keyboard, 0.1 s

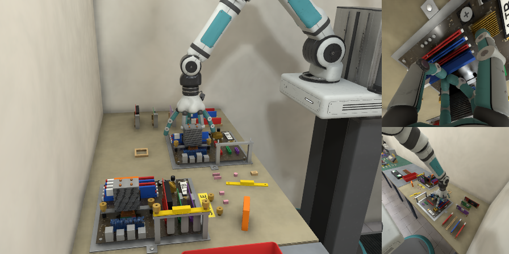R 6 487 1132, 2 100 -6, 17 -6 -98, 5, tips 0 -10 133, 90 -29 145, 6 8 134, -7 8 133, -89 -29 145. Base. Camera 1332, 0 38 93, 100 -1 0

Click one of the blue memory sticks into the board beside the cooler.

> x2 thumb 0 -6 6 middle 4 4 4 ring -3 4 4
